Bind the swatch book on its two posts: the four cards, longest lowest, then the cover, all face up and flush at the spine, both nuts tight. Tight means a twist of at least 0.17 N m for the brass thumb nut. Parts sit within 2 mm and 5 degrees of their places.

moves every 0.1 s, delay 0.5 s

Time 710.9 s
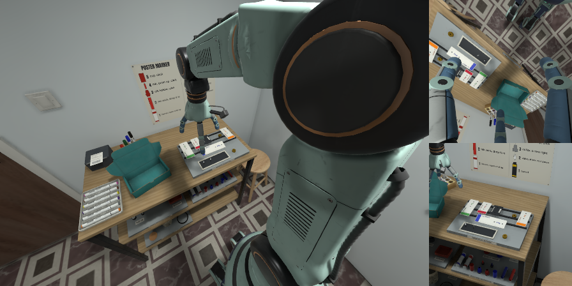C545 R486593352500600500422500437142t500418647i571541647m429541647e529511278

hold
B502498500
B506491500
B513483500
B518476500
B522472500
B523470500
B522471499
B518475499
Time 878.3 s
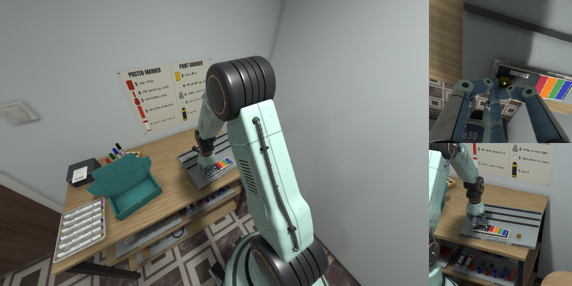C545 R495668362502600498594499533008t500488644i490507633m492492639e516534318

R498498501t500505499i511495508m506509503
R498496501t500503499i513496508m504509503
R498494502t500502499
R499491502t500501499i516498506m500510502
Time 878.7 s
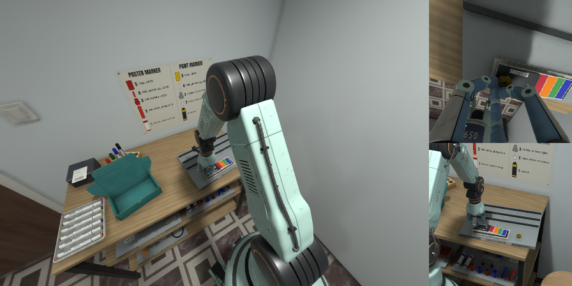C545 R495668362502600498594499533008t500486645i491507635m491493640e515534317

R499492502t500498500i519503507m495510503
R499494501t500498501i516502506m496509503
R500497501i513503505
Ri513501505m498505502
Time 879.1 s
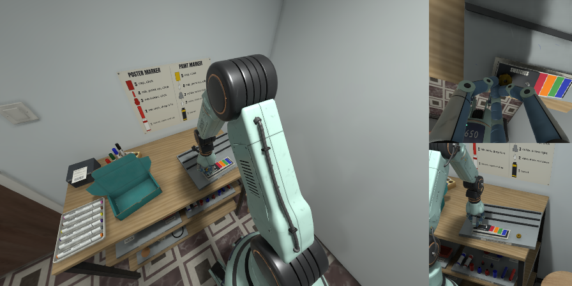C545 R495666361502600498594499533006t500487646i493507639m491495643e515533316

Ri513502504
Ri513502504m500501500
Ri513503505
Ri513503505
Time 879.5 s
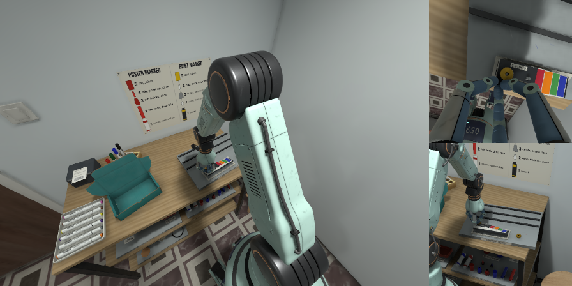C545 R494663362502600498594499533007t500486646i505507644m489503645e517531314

R499502501i513504505
Rt500493500i520508505m494503500
Rt500488500i527512504m489506500
Ri529514503
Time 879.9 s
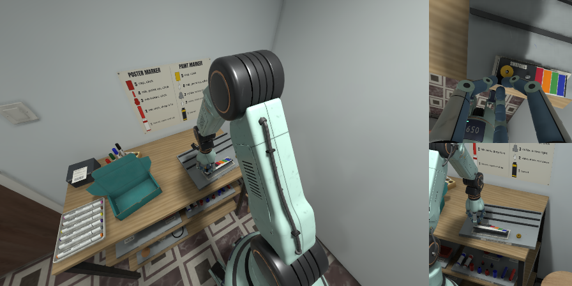C545 R494662362502600498594499533011t500485647i509506645m487508647e517531314

Ri528515503
Ri523514503
Ri498502500
Ri486496499
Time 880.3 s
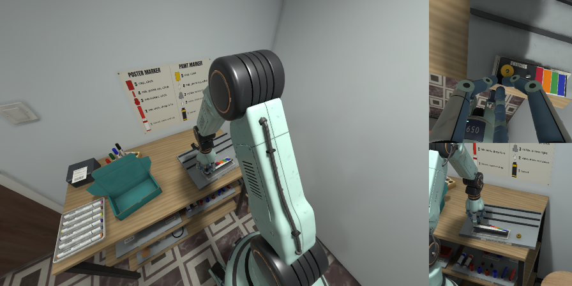C545 R494662362502600499594499533014t500484647i511506645m486508647e517531314

Ri484494499
hold
hold
hold
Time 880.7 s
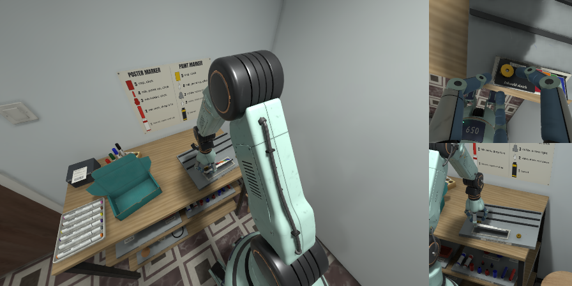C545 R494663362502600499594499533049t500473647i539519648m477513647e517531314

Ri499499500
hold
hold
R500499500t500489500i509506500m490506500
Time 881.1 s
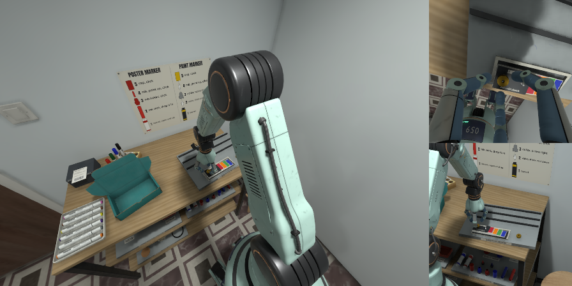C545 R494663362502600498594499533040t500473647i526515647m477513647e517531314

Rt500477500i520512500m480512500
R502497501500498501500t500471500i525515500m475515500
R504496502500495501500
R508497503500491500500t500490499
R510498503500487500500
R512499504500485500500
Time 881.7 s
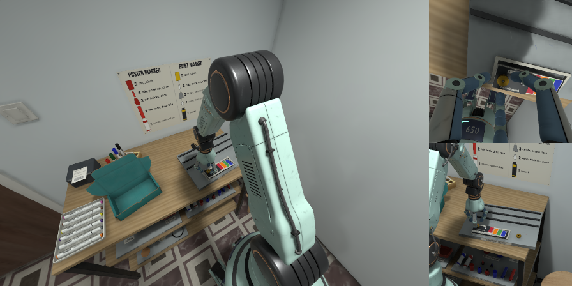C545 R494662362502600498594499533049t500467647i528516647m472516647e517531314

R514499505500484500500
R515500505500483500500
R514500505500483500500
R514500505500482500500
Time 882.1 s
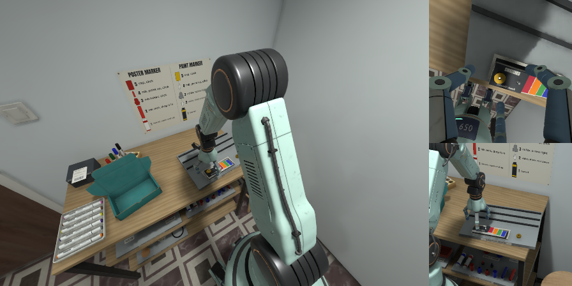C545 R497661363501600499591500542099t500443647i549529647m451529647e518530314

R514500505500483500500
R514500505500483500500
R514501505500483500500
R513501505500485500500
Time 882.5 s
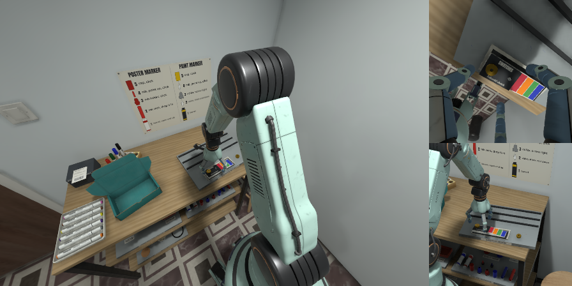C545 R503661365501600499577500563100t500442646i550529647m450529647e520530314

R510501504500487500500
R507503503500491500500
R504504502500495500500
R502504501
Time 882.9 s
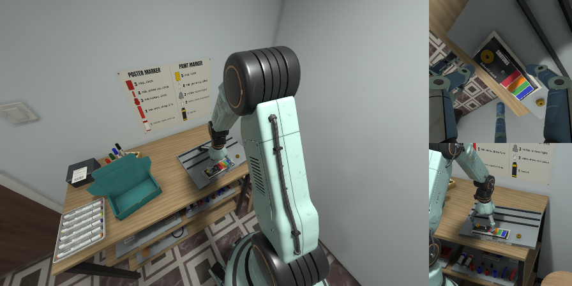C545 R509661367501600499558501581100t500442646i550529647m450529647e523530315

R501504500500499500500
R500503500
R500502500
hold
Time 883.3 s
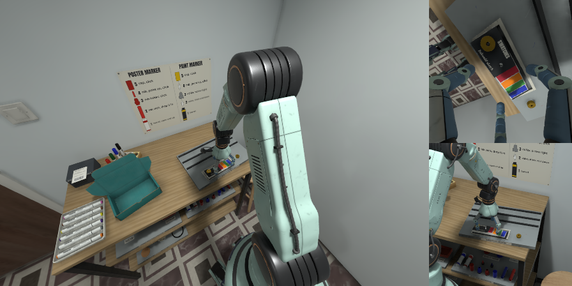C545 R513662369500600499543501590100t500442646i550529647m450529647e525530317

hold
hold
hold
hold
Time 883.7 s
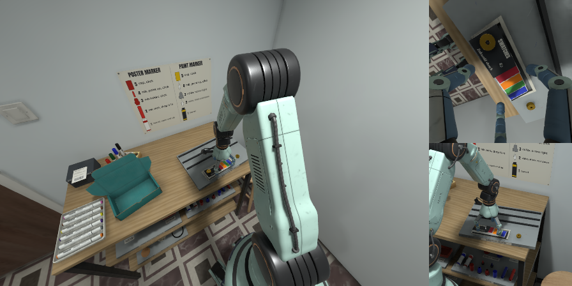C545 R513663369500600499542501591100t500442646i550529647m450529647e525531318

R500502500
R500506500
R500512500
R500516500
R500515501
R499512502
R498507503
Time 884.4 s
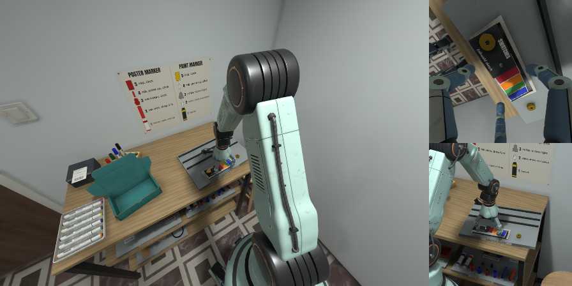C545 R513664369500600499542501591100t500442646i550529647m450529647e525531318

R498504503
R497501504
R497500505
R497500505
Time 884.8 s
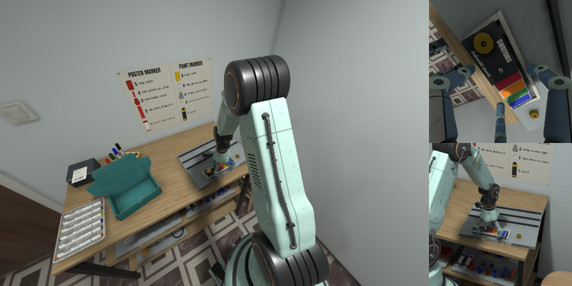C545 R513670369500600499542501591100t500442646i550529647m450529647e524534322

R497500504
R497500503
R498500502
hold
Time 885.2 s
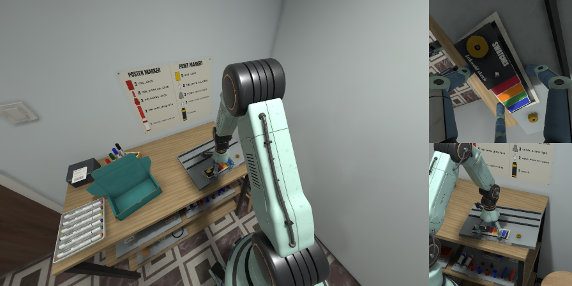C545 R512672370500600499542501591100t500442646i550529647m450529647e523536324

R501500499
hold
R501500499
hold
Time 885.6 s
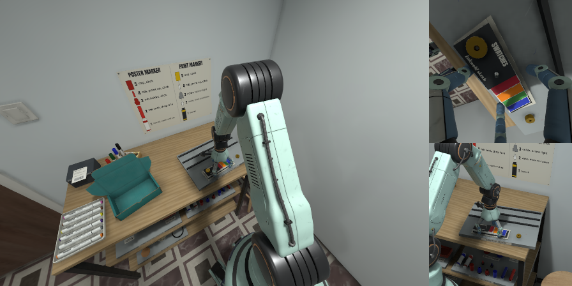C545 R511672372500600499542501591100t500442646i550529647m450529647e522537325

hold
hold
hold
hold
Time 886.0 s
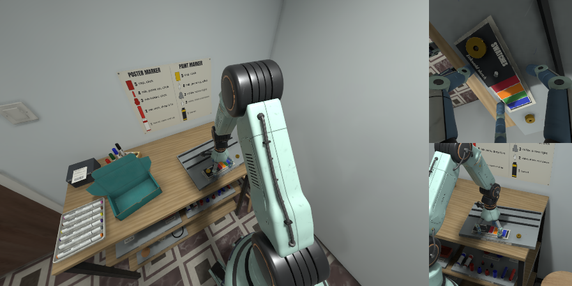C545 R511672372500600499542501591100t500442646i550529647m450529647e522537324

R500496500
R500492500
R500487499
R500484500
R500486500
R500490500
hold
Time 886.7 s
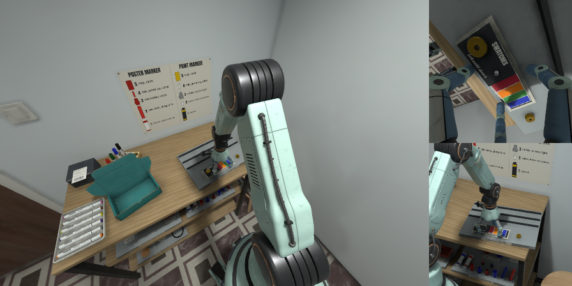C545 R511671372500600499542501591100t500442646i550529647m450529647e522537324

R500499500
hold
hold
Rt500514500i491494499m509494499
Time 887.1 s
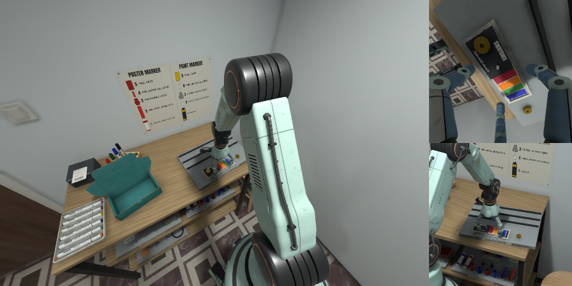C545 R511665372500600499542501591100t500442646i550529647m450529647e524533321

R500499500
R499497500t500511500i490494500m510494500
R498496499500501499500t500511500i489494500m511494500
R496496497t500511500i489494500m511494500
R493497496500501500500t500512500i490494500m510494500
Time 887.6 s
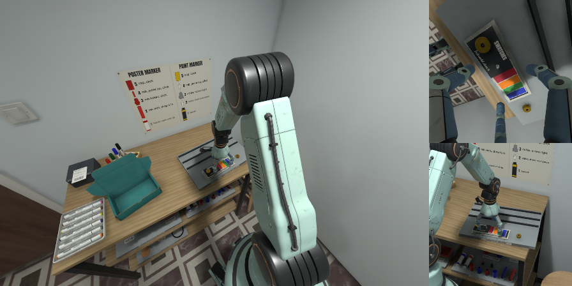C545 R511664372500600499542501591099t500443646i550529647m450529647e524533320

R491498495500502500500t500512500i490494500m510494500
R490499494500503500500t500505500i490494500m510494500
R489500494500503500500t500505500i496498500m504498500
R488500494500503500500i496498500m504498500
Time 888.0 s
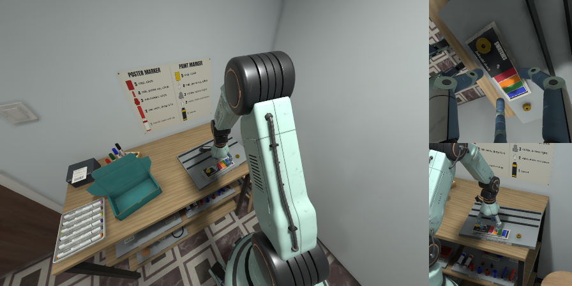C545 R510663371501600499543501590068t500460647i537521647m463521646e524532319

R488501493500503500500t500508498i491495497m509495497
R488501493500503500500t500501500i498499500m502499500
R488500494500503500500t500509497i490494496m510494496
R488500494500503500500t500497501i502502501m498502501
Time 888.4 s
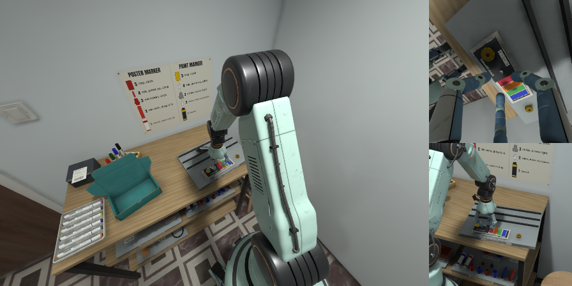C545 R507662369501600499546500589042t500472647i525514647m475514647e522531317

R489501494500503500500t500497501
R490501494500503500500i505503502
R492502495m497501501
R494503497500501501500
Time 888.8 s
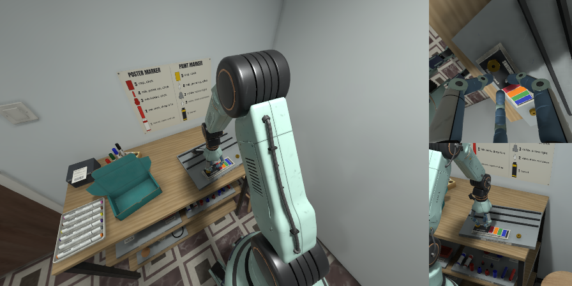C545 R501662366502600499550500587030t500477646i520511645m480511645e520531316

R496503499
R499503499
hold
R500501500
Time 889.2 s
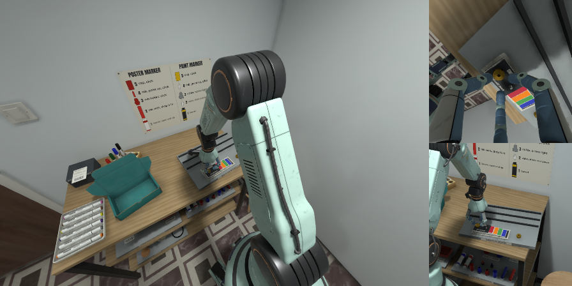C545 R497663364502600499553500585034t500475647i521512646m479513646e518531315

hold
hold
hold
hold
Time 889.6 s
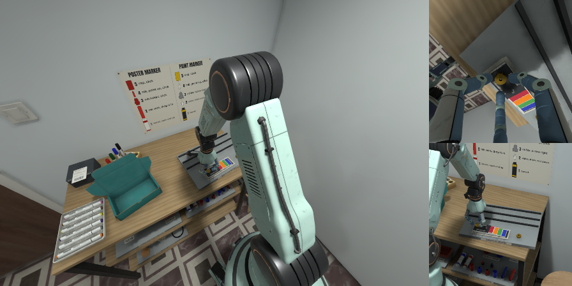C545 R495664363501600499554500584034t500475647i522513646m478512646e517532315

hold
R500501500500501500500
R500503500
R501505500500501500500
R501507500500502499500
R500507500500503500500
R500506500500503500500
R500504500
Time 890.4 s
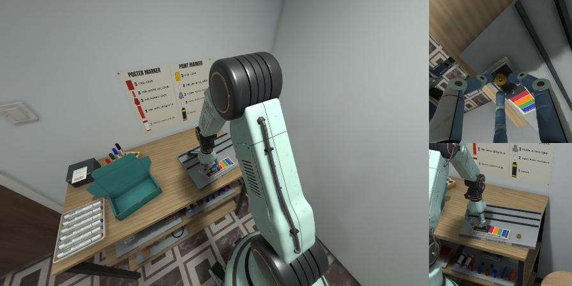C545 R495664363501600499555500584034t500475647i522513646m478512646e517532315

R500502500500501500500
R500501500
hold
hold
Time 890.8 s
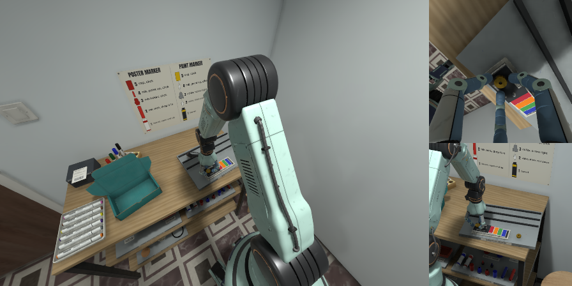C545 R496667363501600499557500582034t500475647i522513646m478512646e516533317

hold
hold
Rt500501500m501500500
Rt500511500i491495500m509495500
Rt500506498i493496497m507496497
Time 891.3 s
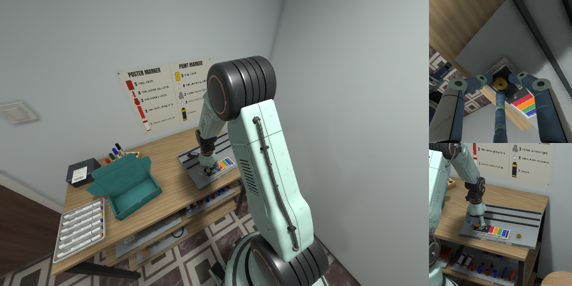C545 R496668363501600499558500581034t500475647i522513646m478512646e516534318

Rt500504500i497498500m503498500
hold
Rt500510497i489493496m510494496
Rt500518491i479487488m521488488
Rt500522487i474484482m526485482
Rt500521488i474485482m525486483
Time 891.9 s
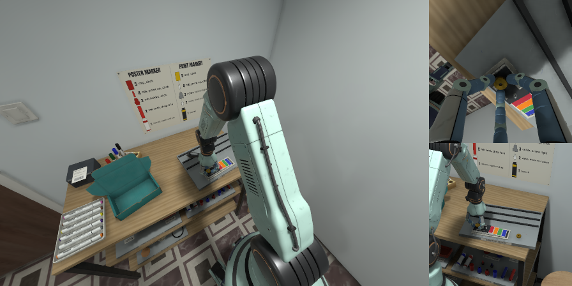C545 R496668363501600499558500581023t500481647i517510646m483510646e516534318

hold
Rm524486484
hold
hold
R500499500500509500500
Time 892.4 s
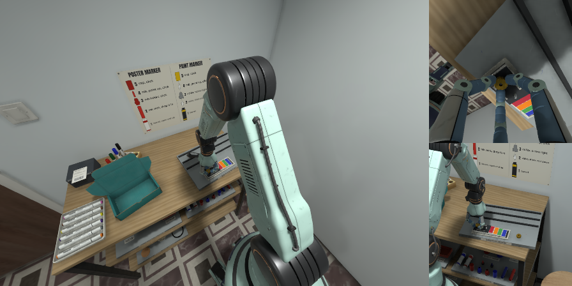C545 R496668363501600499558500581019t500483646i516509646m485509645e516534318

R500499500500515500500
R500500500500511500500i473487482m523485484
hold
R500500500500501500500i472489482m523484484
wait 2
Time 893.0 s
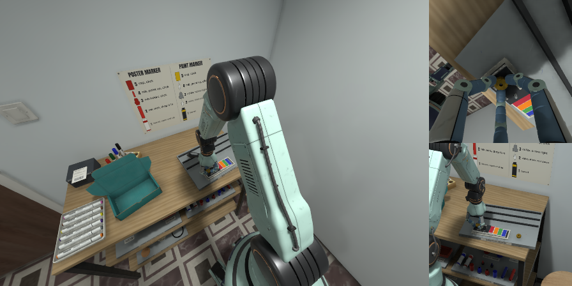C545 R496668363501600499562500578019t500484646i517508646m486509645e516534318

R500499500500508500500
R500499500500515500500
R500500500500511500500
R500500500
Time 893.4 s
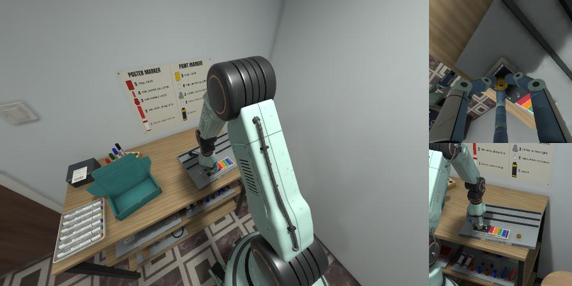C545 R496668363501600499570500572019t500484646i517508646m486509645e516534318

Ri472490482m521482483
hold
hold
R500499500500505500500
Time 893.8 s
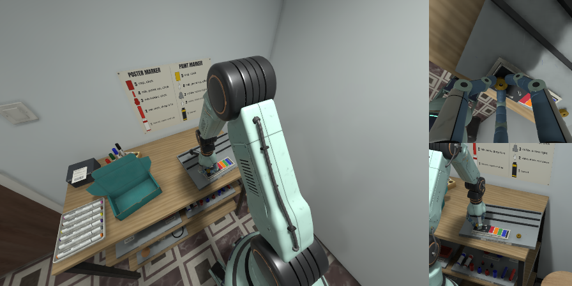C545 R496668363501600499578500562018t500484646i516508646m487510645e516534318

R500499500500509500500
R500499500500507500500i471491482m521481483
hold
Rm520480483
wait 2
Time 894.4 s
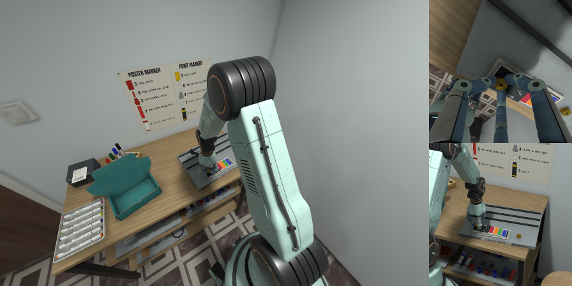C545 R496668363501600499581500559018t500484646i516508645m487510645e516534318

Rt500510495i485495492m511490493
Rt500499500i499500500m501500500
Rt500498500i502501500m498501500
Rt500496500i503502500m496501500
Rt500494500i504504500m495501500
Rt500494500i504504500m494501500
Ri502503501m495501501
Rt500498501m497500501
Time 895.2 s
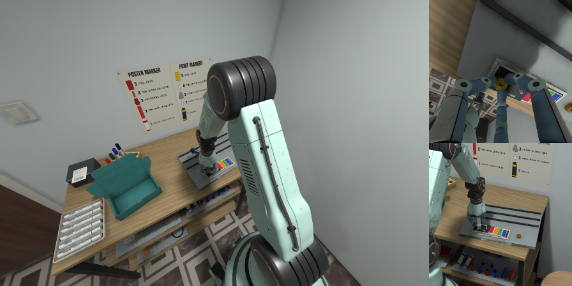C545 R496668363501600498584500555020t500483646i517507646m486511645e516534318

hold
hold
hold
hold
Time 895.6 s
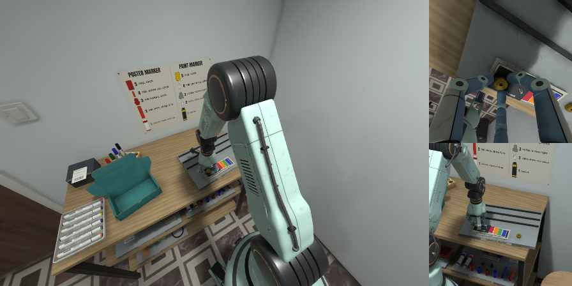C545 R496668363501600499584500554031t500476646i521511646m481513646e516534318

R500499500t500499500i501501500m498501500
R500497500
R501493500
R501490500500499500500i501501500
R503486502500493500500
R505484504500486499500
R510487507500477499500
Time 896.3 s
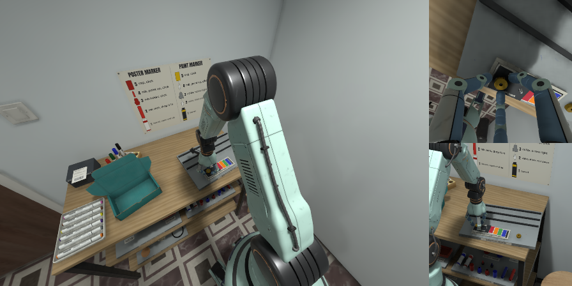C545 R496668363501600499584500554035t500474647i522512647m478513647e516534318

R514490510500467500500
R518494513500458500500
R521499515500450500500
R523502516500446500500
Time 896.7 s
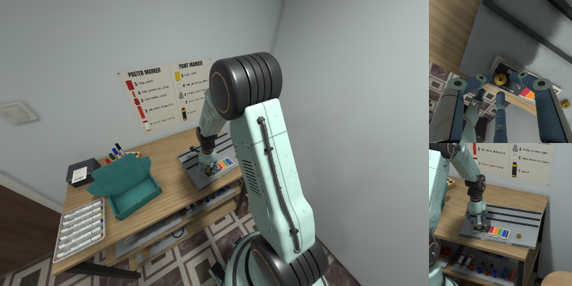C545 R496663363501600499581500558038t500473647i523513647m477514647e517531315

R523502516501444500500
R523502516501444500500
R523502516500444500500
R524503516500443499500
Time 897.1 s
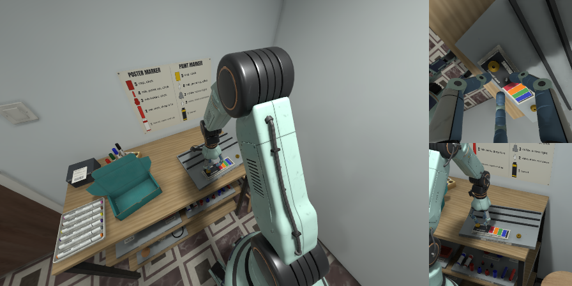C545 R502659367502600499546500589038t500473647i523514647m476514647e521530314

R523503517500443499500
R523502517500444499500
R523502516499444500500
R523502516499443500500
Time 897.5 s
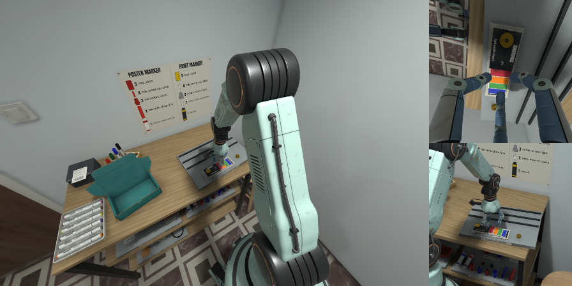C545 R512660374500600501467499594038t500473647i523514647m476514647e525531318

R523503517500443499500
R523503516500444499500
R521504515500448499500
R519506513500454499500
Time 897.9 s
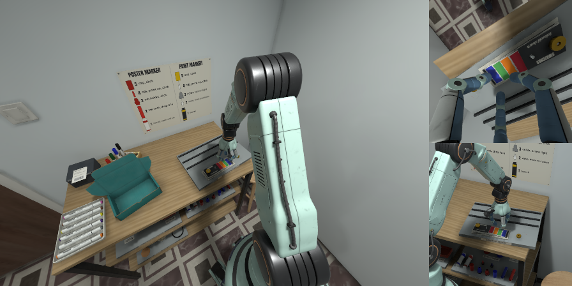C545 R522661382500600500407500538038t500473647i523514647m476514647e529534323

R515508511500462499500
R512510508500472499500
R507512505500482500500
R503510503500491500500
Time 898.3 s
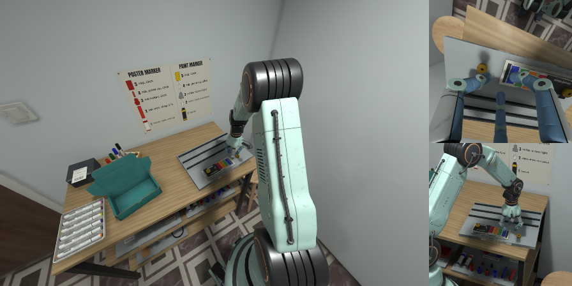C545 R532662389500600499410499456038t500473647i523514647m476514647e533537328

R502509501500496500500
R501506500
R500503500
hold
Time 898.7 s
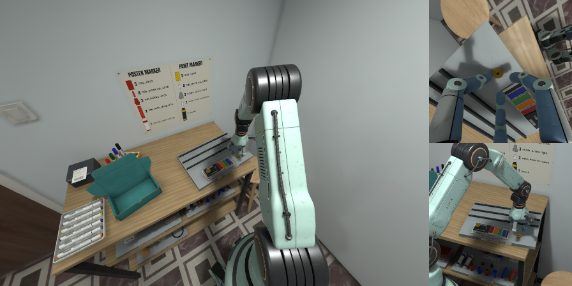C545 R539665393501600498449499414038t500473647i523514647m476514647e536541332

hold
hold
hold
hold
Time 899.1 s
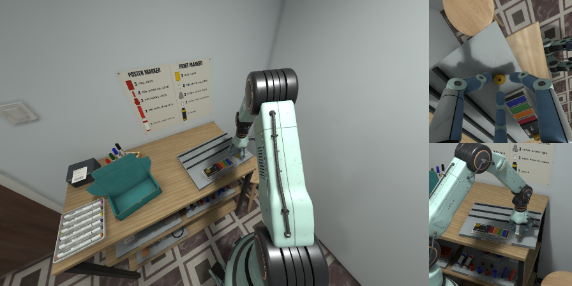C545 R540669394501600498457499410038t500473647i523514647m476514647e537544335

hold
R499502500
R499504500
R499507501
R499508501
R499508500
R500505500
R500503500
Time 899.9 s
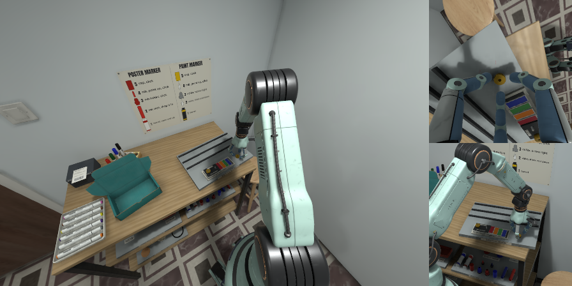C545 R540670394501600499457499410038t500473647i523514647m476514647e537544335

hold
hold
hold
Rt500506500i495497500m504497500
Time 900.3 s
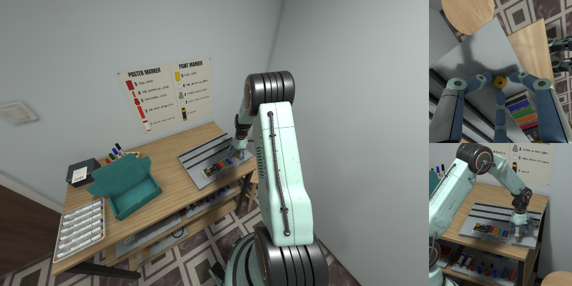C545 R539673394501600498457499410038t500473647i523514647m476514647e537546336

hold
Rt500506500m504497500
Rt500506500i495497500m505497500
Rt500506500i495497500
Rt500506500i495497500m505498500
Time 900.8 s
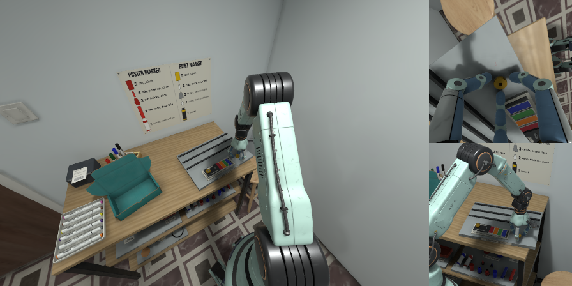C545 R539674394501600498457499410038t500474647i523514647m477514647e537546337

Rt500501500i500499500m502499500
Rt500504498i495496497m505497498
Rt500507496i490494494m509495495
Rt500510495i487493493m511493494
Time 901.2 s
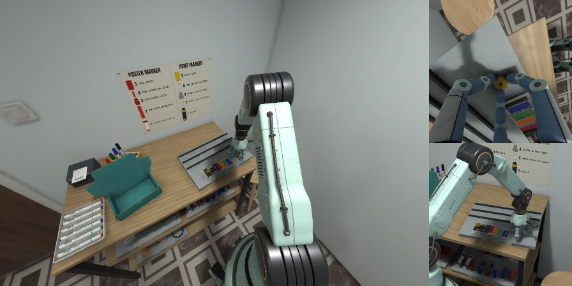C545 R539674394501600499457499410024t500482647i518510647m482510647e537546337

Rt500508496i490494495m509494495
Rt500506497i492495496m507496496
hold
hold
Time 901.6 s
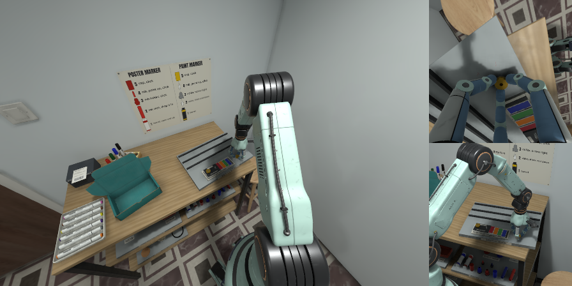C545 R539674394501600498457499410021t500483647i517510647m483510647e537546337

hold
R500499500
R500497500
R500493499
